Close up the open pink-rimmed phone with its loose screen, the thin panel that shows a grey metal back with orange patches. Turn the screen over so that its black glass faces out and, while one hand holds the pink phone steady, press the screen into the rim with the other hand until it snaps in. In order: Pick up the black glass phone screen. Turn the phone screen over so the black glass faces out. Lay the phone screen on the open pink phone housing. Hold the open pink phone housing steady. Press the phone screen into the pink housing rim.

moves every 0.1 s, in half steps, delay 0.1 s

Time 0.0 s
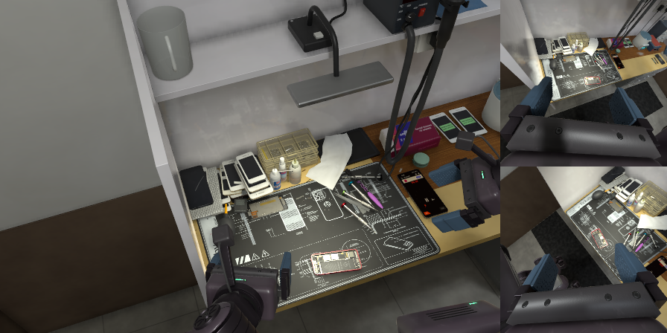C550 R569671369427566514520501598094e659700391 L486662338518550585598491484094e412682265

hold
R490510509500498498500
R476526520503496496500
R457546538503494492500
R441562551504492490500
R429572561502492490500
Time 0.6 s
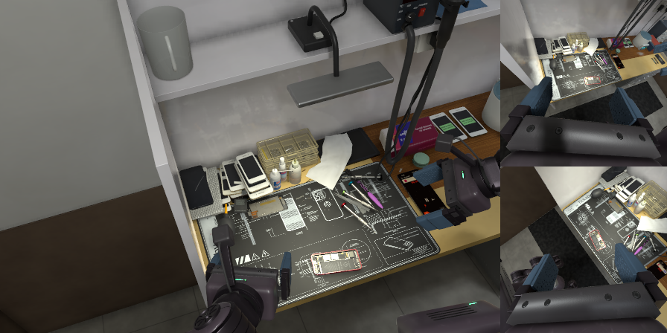C550 R560679376429570513516498599094e654705394 L486662338518550585598492484094e412682265

R427576563502492490500
R427576563501494492500
R427574563503494492460
R427576563504494490460
R425578561506494489460
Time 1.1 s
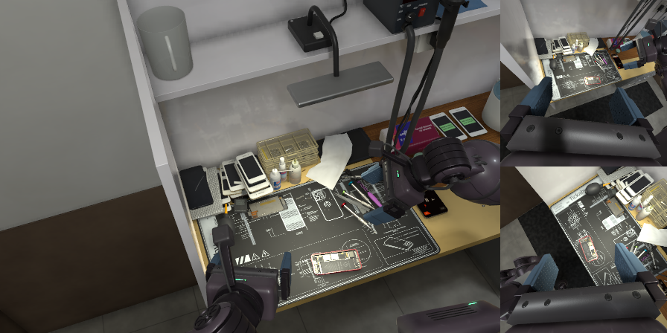C550 R541699392435575509509496599088e641716396 L486662338518550585598492484094e412682265

R425578559508494487460
R426578557512494486460
R428580557515492484460
R427580559515492484460
R427580559515492482463
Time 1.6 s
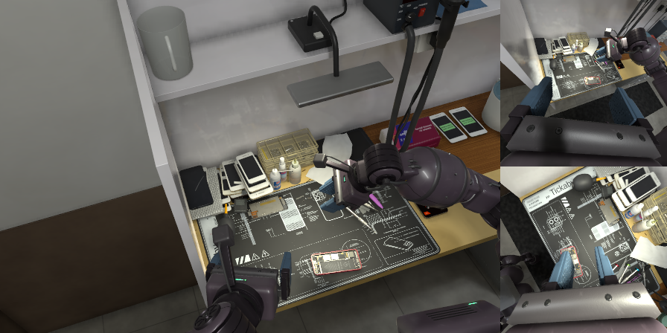C550 R521720408445582513501485599023e625721398 L486662338518550585598492484094e412682265

R427580559517490481500
R429580559520488479500
R429580559520490479500
R429578559517490481500
R427578559517490481500
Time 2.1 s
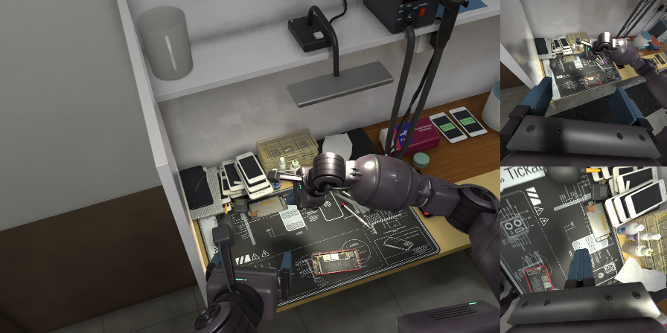C550 R502741423459589522488471595000e605722397 L486662338518550585598492484094e412682265

R431576560517490481500
R432572556515490482500
R444558545512492488500
R461542530507496493500
R479520519505498497500
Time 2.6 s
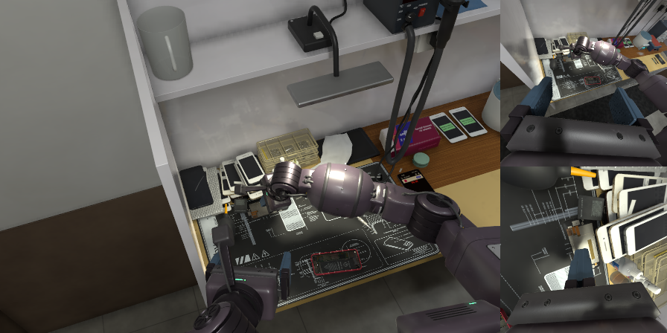C550 R487758435470591529476463590000e583721392 L486662338518550585598492484094e412682265

hold
R498500502
hold
hold
hold
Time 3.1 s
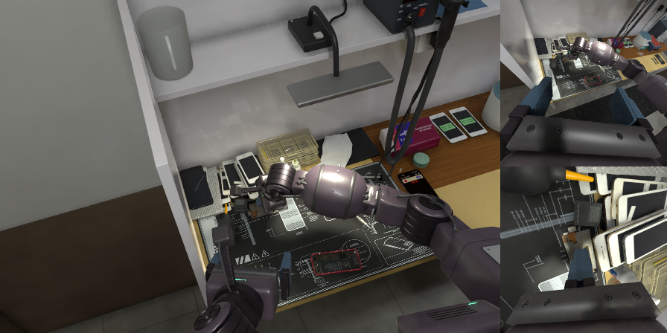C550 R486759436470591530475463589000e581720391 L486662338518550585598491484094e412682265

hold
R500502500
R498506502
R496510501
R496512499
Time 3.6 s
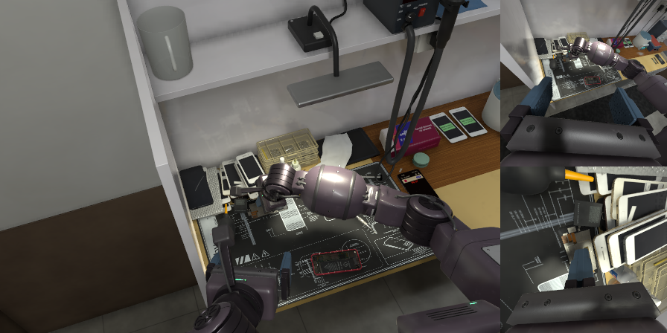C550 R485760436470591530476463589000e580721391 L486662338518550585598491484094e412682265

R498512500
R498510500
R496510499
R496510499
R498510500
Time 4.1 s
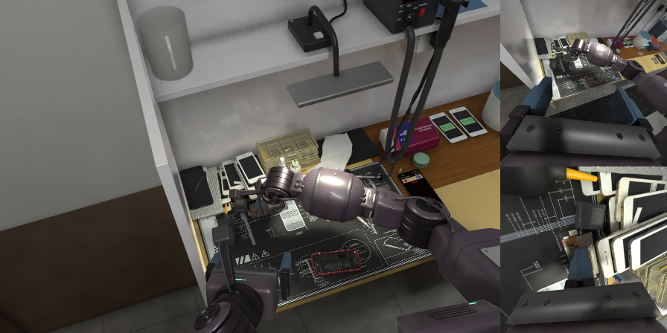C550 R485763436470591530476463589000e579722390 L486662338518550585598491484094e412682265

R498510502
R498512500
R498512500
R500510500
R500508500
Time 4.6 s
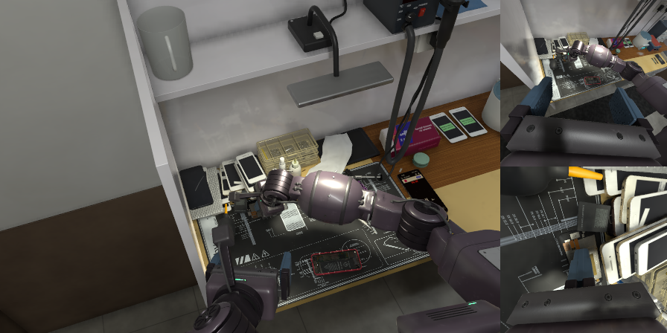C550 R484765436470591530476463590000e579723389 L486662338518550585598491484094e412682265

R500506500
R500508500
R500510500
R500500500
hold
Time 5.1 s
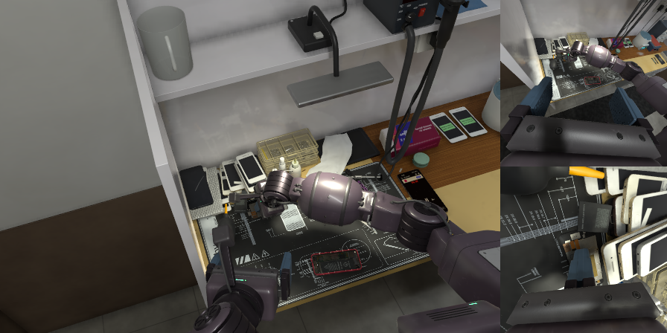C550 R484766436470591530475462589000e578723389 L486662338518550585598491484094e412682265

hold
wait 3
R500504500
R502506500
R507506493
R517506483
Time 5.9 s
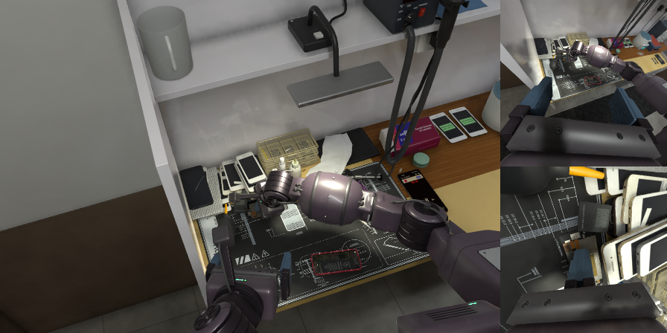C550 R484766436470591530476462589000e579723389 L486662338518550585598491484094e412682265

R529506470
R534506463
R532506467498502500500
R524504476
R516494488489500490500
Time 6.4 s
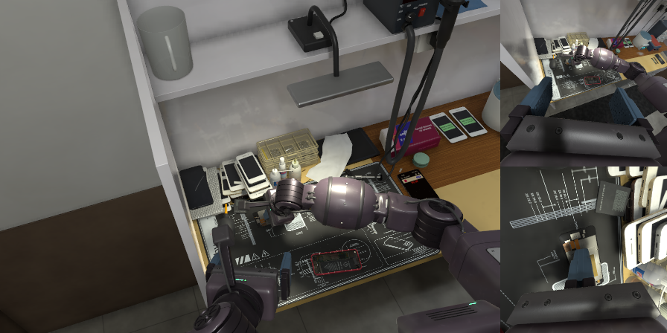C550 R492766429470591530476462590000e590727392 L486662338518550585598491484094e412682265

R512484500481500483540
R509480506476500476540
R512490504474500473540
R512498504474500473540
R511504506476500476540
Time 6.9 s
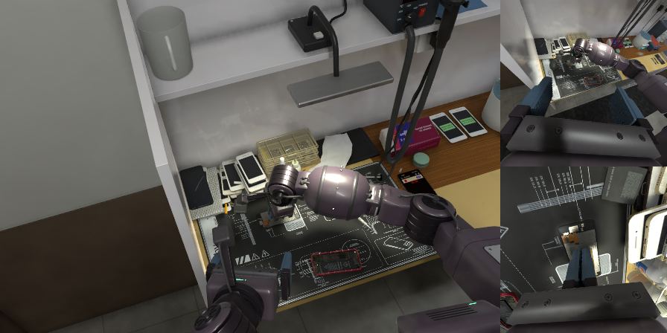C550 R495763429490599510471487595016e580720391 L486661338518550585598492484094e412682265

R507502505481500481540
R506500501486500488536
R502500500
R502502500498500498500
hold
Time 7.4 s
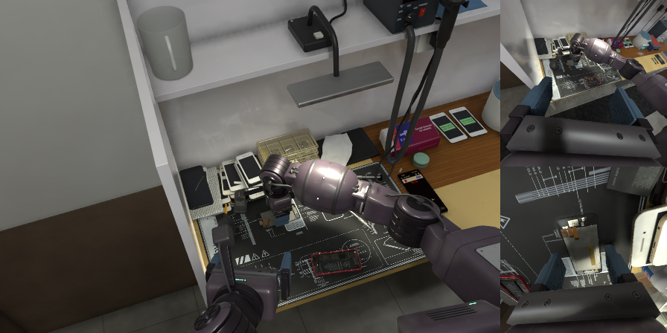C550 R496764430500600500470500595067e573717388 L486662338518550585598492484094e412682265

hold
hold
R502504502
R502508502
R504510503
R502510502502500500500
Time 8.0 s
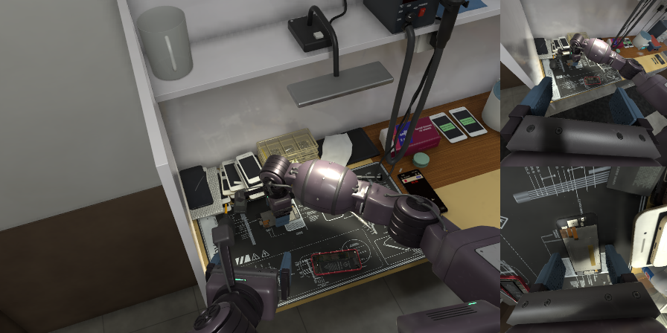C550 R496765430500600500470500595067e573717388 L486662338518550585598491484094e412682265

R502510502
R500510500
R500512498
R500512498
R500510500
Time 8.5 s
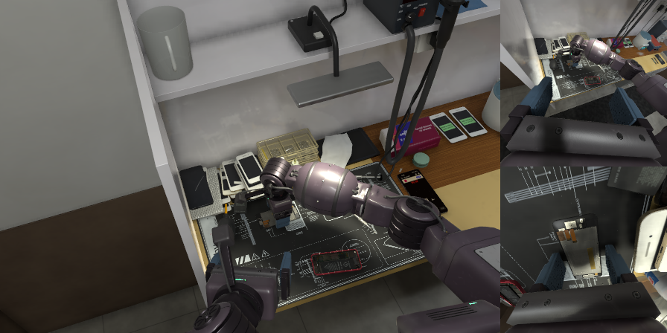C550 R497767430500600501470499595067e573718388 L486662338518550585598491484094e412682265

R500506500
R500506500
R500508500
R500500500
hold
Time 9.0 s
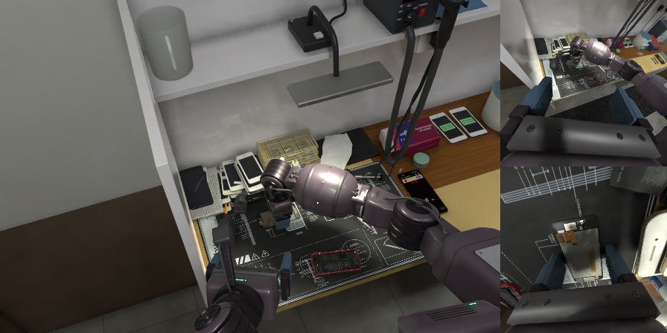C550 R496768430499600501470499595067e573719387 L486661338518550585598492484094e412682265

hold
hold
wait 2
R500500500500500500497
hold
hold
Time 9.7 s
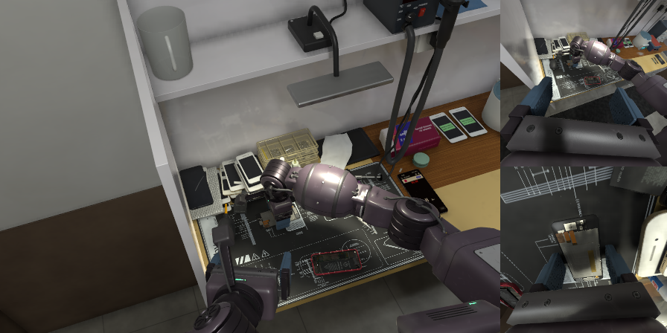C550 R496768430500600501470499595067e573719388 L486662338518550585598491484094e412682265

R500502500500502498497
hold
R500502500500500500497 L500500500
hold
R500502500498500500497
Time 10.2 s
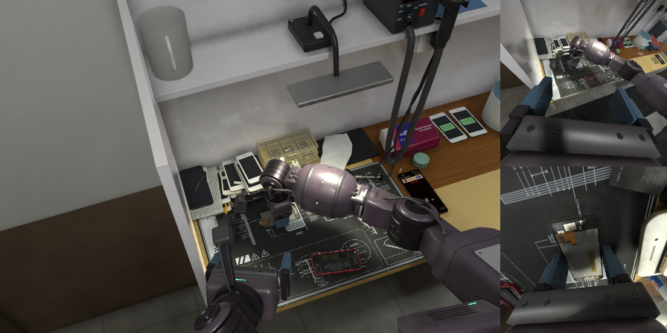C550 R496768430500600501471499596058e573718387 L486662338518550585598491484094e412682265

hold
R500502500500500500497
hold
hold
hold
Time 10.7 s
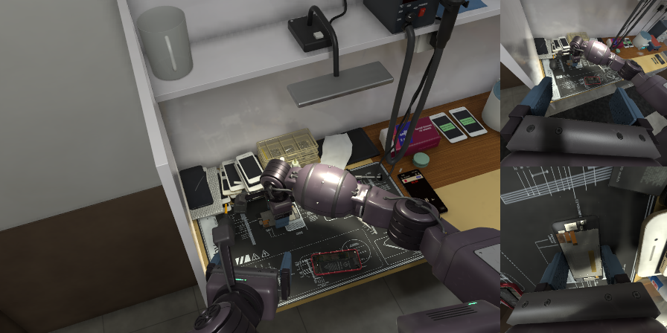C550 R496768430500600501471499596056e573718387 L486662338518550585598491484094e412682265

hold
R500476500 L506490513499512496500
R502452498498504500500 L514482525500524490500
R512436490496526499500 L529482535499540484500
R524440476494548501500 L541488535501550480500
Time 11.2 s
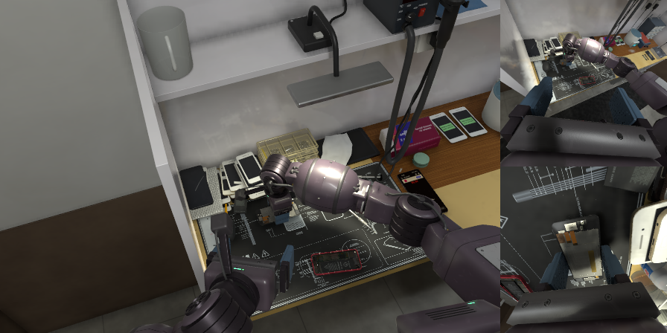C550 R498760429500600499478501598056e575715390 L489659343535549580594485469094e412681265

R530454468492560501500 L551502535504554478500
R532470467490564500500 L558518528506556475500
R530478464490566500500 L562536520509554471500
R530480466489566502500 L564552517513548468500e492534525
R530482466489566502500 L562568516514540464500e491564543
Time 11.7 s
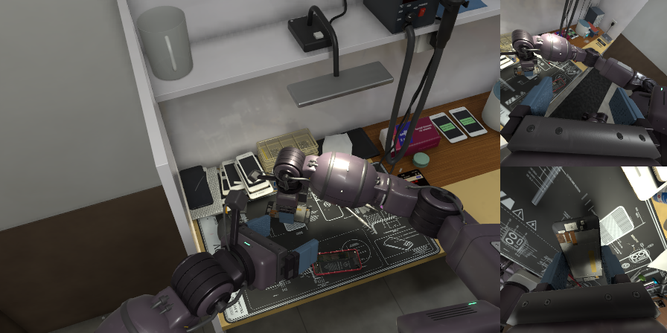C550 R505751420496600492534509594056e589719395 L505665349577530556563471428094e412683268

R532482469491566503500 L557580522514532462500
R530478468493566505500e548528502 L551586523514522464500
R530480466493566507500 L544592526512514465460
R529482470493564507500 L535596532509504467460
R527480470493564507500 L528596537507494469460
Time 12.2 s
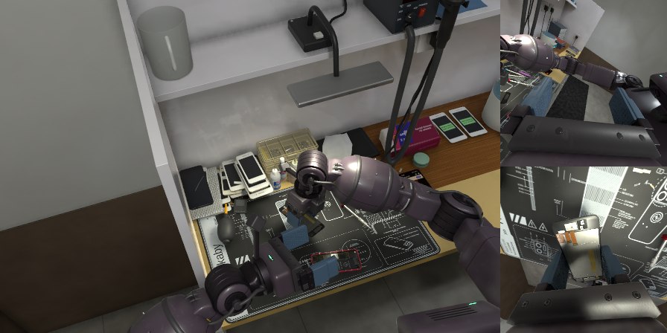C550 R513746412485598491580518558056e602726395 L517688356590497543539464415090e412715283

R530478468495566507500e548512502 L522594540507486473460
R530480468497566508500e552500505 L515596547504480476500
R529482472497566508500 L506598552499474480500
R529482472499564508500 L501596555497470483500
R529480472501562508500 L495592554492466489500e502488527
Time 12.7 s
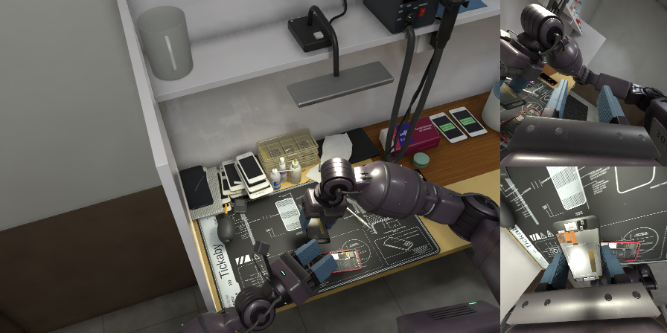C550 R521741404474597501597526503056e614729396 L521713368578477559546457422050e419735287

R529482472501560508500 L491590555489464494500
R529482474501560508500e529504499 L487586553481462505500
R528482476501560508500e532484505 L488578547473462514500
R523484482501548506500e523482506 L489556533472470520500
R514490486499532504500 L494534513479482517500
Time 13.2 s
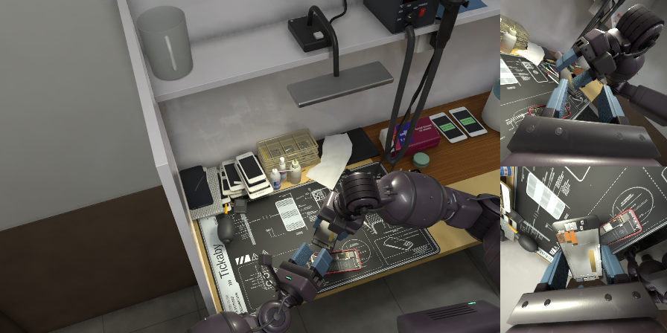C550 R529736398471594516583533455056e622728396 L520733380556493582569450448050e419725299

R507498493500516502500 L495514505488492510500
L500504502
R500498500
hold
hold
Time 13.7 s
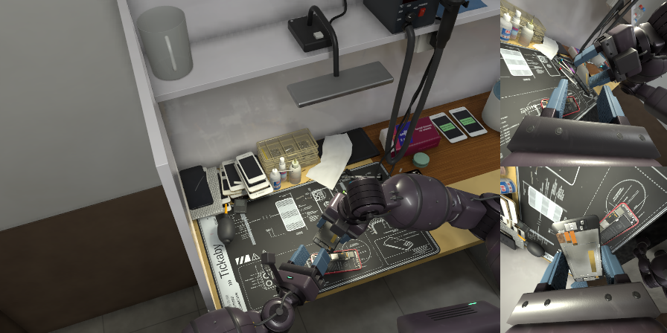C550 R530736397471594518579534450056e622729396 L519735381553500585573450454050e418722301

hold
hold
R495498493 L500500500492502489500
R490498488 L500500500484500475500
R485496483e487492504 L500500500479500466500
R485496483500500502500e489484506 L502500500478500464500
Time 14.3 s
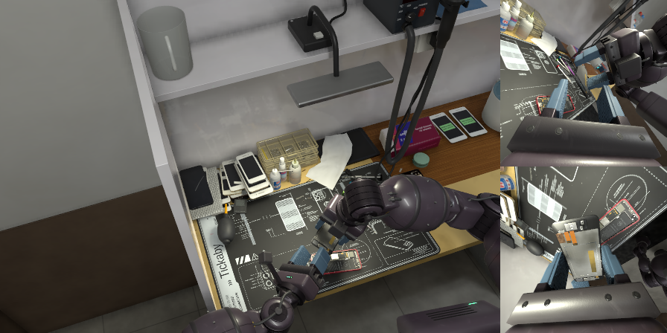C550 R528735395471594518579534450056e620728396 L520735381554500584565436459050e419724300

R483494481e489480506 L500500500476500464500
R483494481e487482506 L500500500476500464500
R483494479500498502500e485488504 L500498500478500462500
R485498481 L502502500478500464472
R486498486 L500502500481500470500
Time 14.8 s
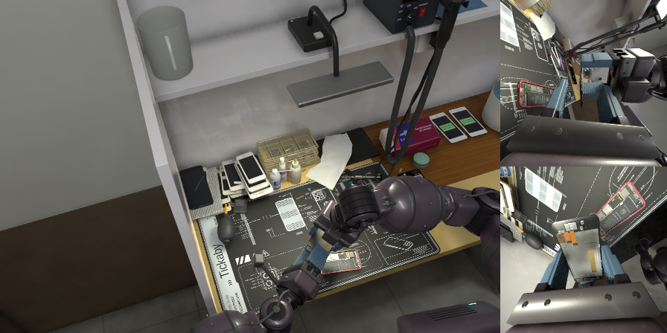C550 R523734390470594518579535450056e617725397 L520735381554500584538411475050e420730297

R490496488 L500498500485500477500
R495498493
hold
L500502500500500500500
hold
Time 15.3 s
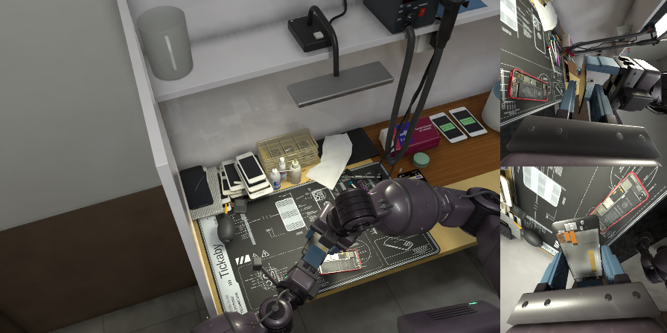C550 R522734388470594518579535450056e615725397 L520735381554500584529406481022e420732296

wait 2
L498502500
L498502500500500500496
L500502502
L500502502
hold
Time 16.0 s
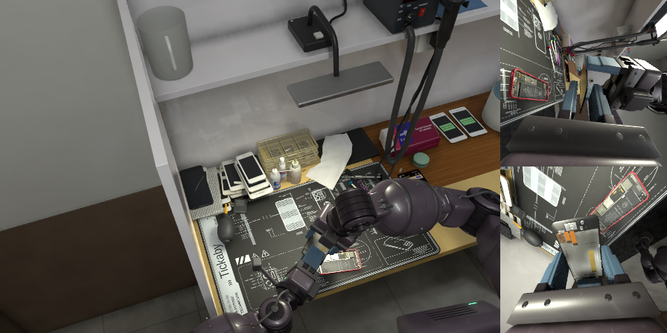C550 R522734388470594518579535450056e615725397 L519736381554500584529406481018e420732296

L500500500500500498496
hold
L500500500500500500496
hold
L500500498500500500497
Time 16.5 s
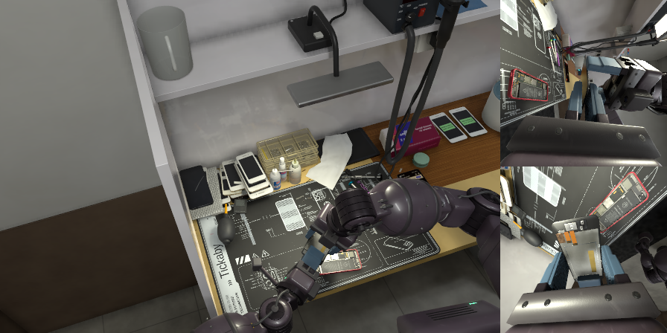C550 R522734388470594518579535450056e615725397 L519736381554500584528406481009e420733296

hold
L500500500500500500497
hold
hold
hold
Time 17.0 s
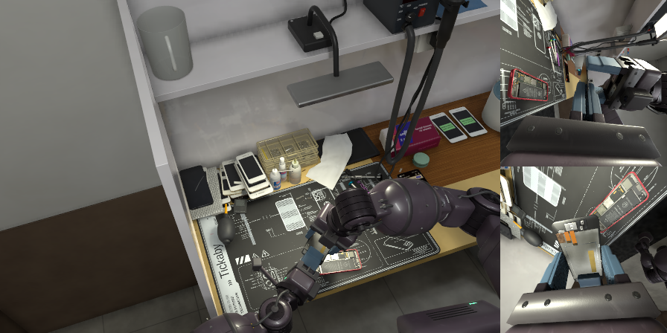C550 R522734388469594518579535450056e615725397 L519736381554499584528406481002e420733296

R500500500500500500522
L500500500498500500506
hold
hold
hold
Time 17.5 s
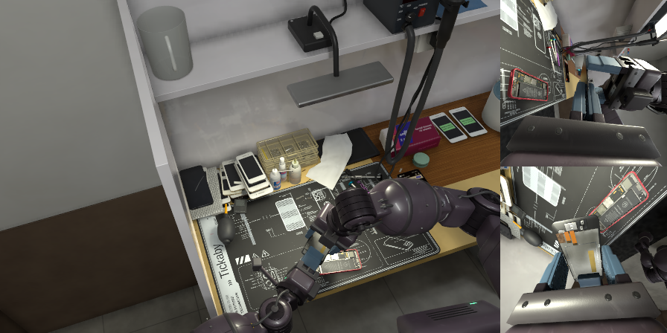C550 R522734388469594517579535450072e615725397 L519736381554500584528406482002e420732296

hold
L500500500493500491500
L500500500482500473500
L500500500468500450500
L502500500455500428500
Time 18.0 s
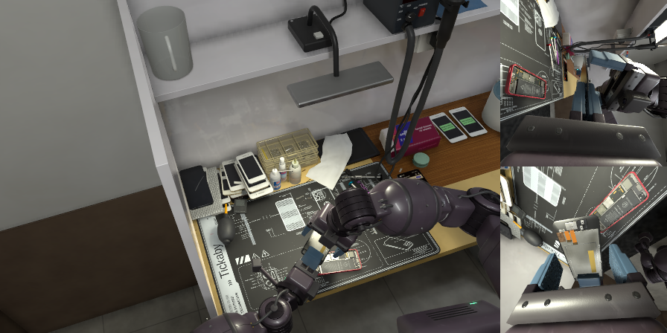C550 R522734388469594518579535450078e615725397 L519736381554500584515402491002e421736295

L502500500445500414500
L502500498442498409500
L500500498444498410500
L502500498444500412500
L500500500442500411500e530550481
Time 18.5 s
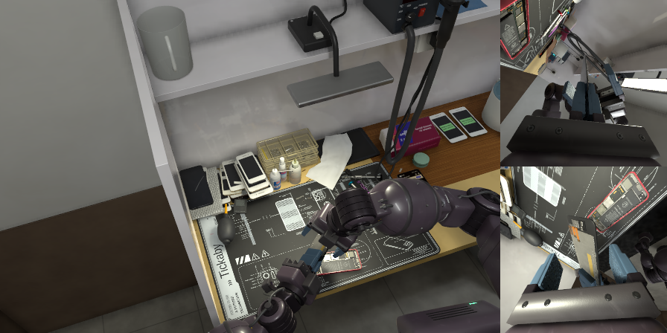C550 R522734388469594518579535450078e615725397 L519736381554500584442427536002e428752288

L502500500442500409500
L502500500444500410500
L502498500444500410500
L500498500442500411500
L500500500442500411500
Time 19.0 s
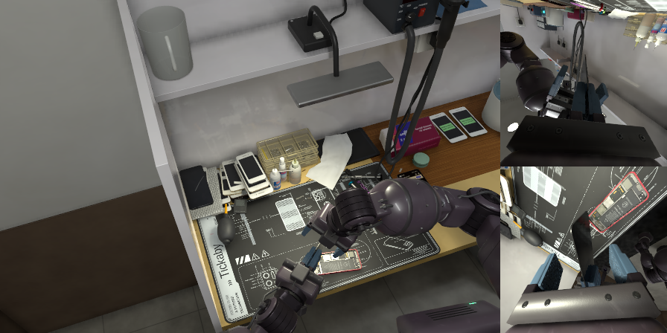C550 R522734388469594518579535450078e615725397 L519736381554500584417516553002e440767283

L502500500442500411500e560554481
L502500500444500410500
L500498500450500421500
L500500500459500439500
L502500500474500461500
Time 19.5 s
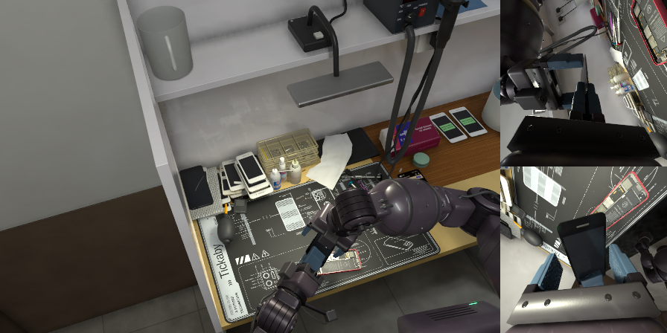C550 R522734388469594518579535450078e615725397 L519736381554500584460588525002e456779279

L502500498489500482500
hold
hold
hold
hold
R509500497502504498500
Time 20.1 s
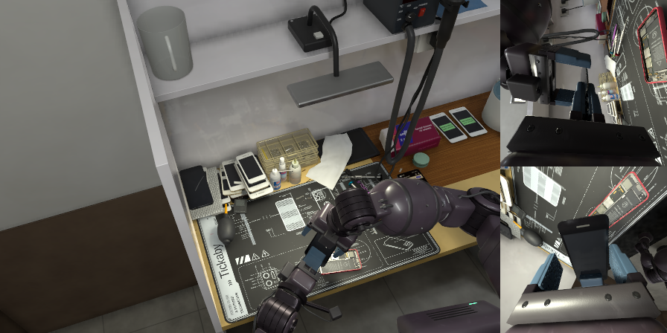C550 R522734388469594518579535450078e615725397 L519736381554500584472594518002e459781278

R515498494503506496497
R513498494 L500498500
hold
R500502500500500500497
hold
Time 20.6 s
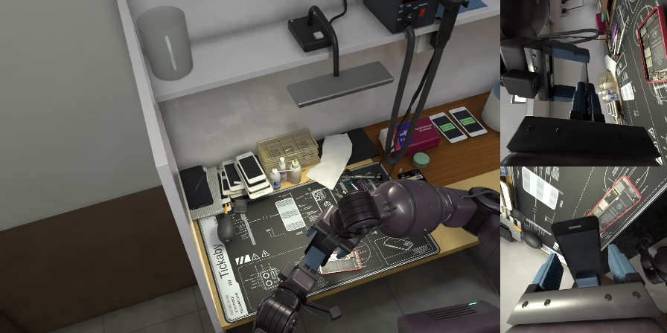C550 R524734387471594520578535449072e616724397 L519736381554500584472594518002e459781278

R500500500500500500497
hold
R500498500500500500497
hold
R500500500500500500497
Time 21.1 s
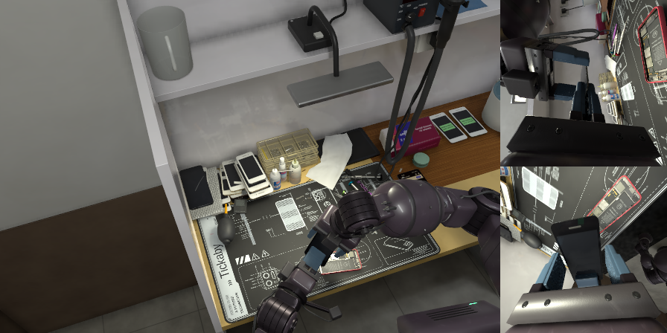C550 R524733387471594520578535449066e616724397 L519736381554500584472594518002e459781278

hold
R500500500500500500497
R500500500
R500500500500500500497
hold
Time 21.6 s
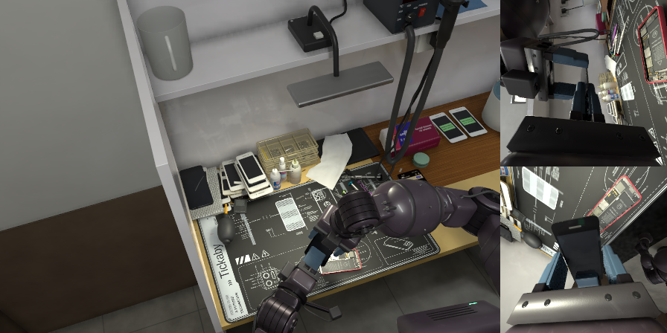C550 R524733387471594520578535449057e616724397 L519736381554500584472594518002e459781278

R500500500500500500497
hold
hold
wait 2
L500500500500500500532
hold
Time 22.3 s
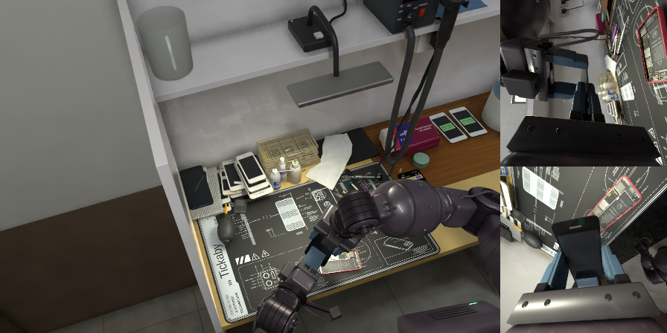C550 R524733387471594520578535448056e616724397 L519736381554500584472594518002e459781278

hold
hold
hold
hold
R508500511 L496500497
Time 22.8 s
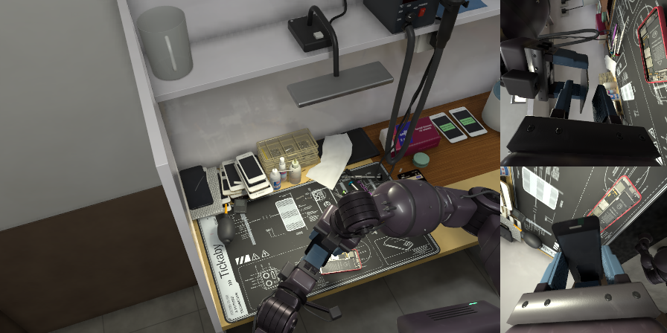C550 R524733387471594520578535448056e616724397 L519736381554500584472594518034e459781278

R519500532 L492500489
R528506539499484496500 L492504485495500503500
R525514531497456493500 L495514483489498508500
R517520519497438491500 L498520488484496512496
R510522504498432489500 L501524492482496513500
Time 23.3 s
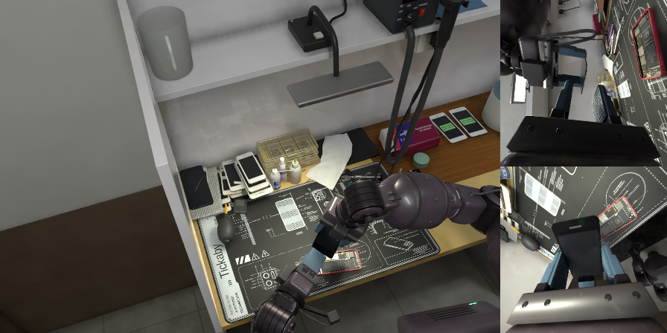C550 R529735394471595513588531465056e624724397 L518738378553507585468594513034e457780275

R505522495498430489500 L505524495480496513500
R503522492500430490500 L505524497477496515500
R505522495500430490500 L507524497477496515496
R505522495502430490500 L504524499479496515500
R505522493504430490500 L506524499479496515496
